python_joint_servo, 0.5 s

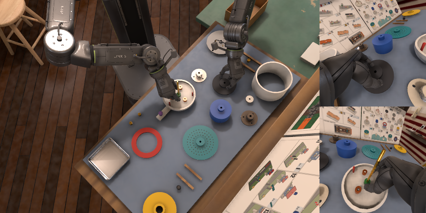R joints 94 29 -114 104 42 -58 122, 568 -37 914, 11 35 -93, 95 -30 0, 23, tips 13 15 104, 13 63 105, 6 38 55, -8 34 49, -18 34 44. L joints 88 46 -111 92 63 -29 70, 606 156 886, -1 -37 -93, -100 4 0, 28, tips 13 -9 105, 13 -63 105, 5 -37 62, -8 -34 55, -18 -33 50. Torso joints 715. Base. Camera 983 -206 1904, -37 8 -92, 45 89 -11
right.servo_j([1.644, 0.505, -1.983, 1.822, 0.732, -1.019, 2.124])
right.gripper.move(0.023)
right.move_thumb(0.013, 0.015, 0.104)
right.move_index(0.013, 0.063, 0.105)
right.move_middle(0.006, 0.038, 0.055)
right.move_ring(-0.008, 0.034, 0.049)
right.move_little(-0.018, 0.034, 0.044)
left.servo_j([1.543, 0.804, -1.940, 1.606, 1.092, -0.509, 1.217])
left.gripper.move(0.028)
left.move_thumb(0.013, -0.009, 0.105)
left.move_index(0.013, -0.063, 0.105)
left.move_middle(0.005, -0.037, 0.062)
left.move_ring(-0.008, -0.034, 0.055)
left.move_little(-0.018, -0.033, 0.050)
torso.move(0.715)
base.move(0.000, 0.000, 0.000)

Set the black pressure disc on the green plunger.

right.servo_j([1.833, 0.637, -1.960, 1.775, 1.017, -0.948, 1.832])
right.gripper.move(0.024)
right.move_thumb(0.012, 0.013, 0.104)
right.move_index(0.012, 0.065, 0.105)
right.move_middle(0.006, 0.036, 0.063)
right.move_ring(-0.008, 0.034, 0.055)
right.move_little(-0.018, 0.033, 0.049)
left.servo_j([1.543, 0.804, -1.940, 1.606, 1.091, -0.509, 1.218])
left.gripper.move(0.020)
left.move_thumb(0.013, -0.018, 0.105)
left.move_index(0.013, -0.064, 0.105)
left.move_little(-0.017, -0.033, 0.050)
